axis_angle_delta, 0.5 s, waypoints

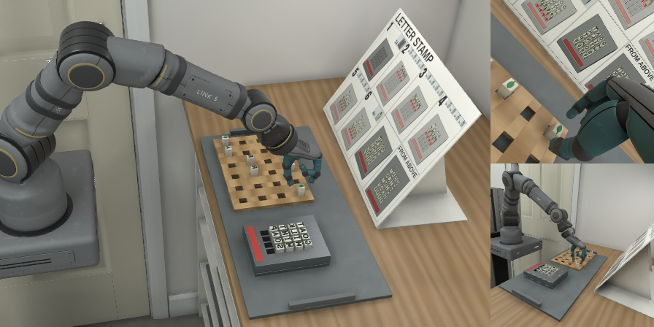R 588 -50 55, 0 0 -100, 100 0 0, 19, tips 13 18 105, 12 61 105, 6 37 62. Base. Camera 232 -1017 913, 19 76 -63, 98 -22 3

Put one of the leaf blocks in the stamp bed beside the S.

position: 0.2 0.0 -1.2; rotation: -0.30 -0.95 0.09 0.1; gripper: 1.0; thumb: 0.0 0.7 0.0; index: 0.1 -0.7 0.0; middle: 0.0 0.0 -0.1
base: 0.0 0.0 0.0
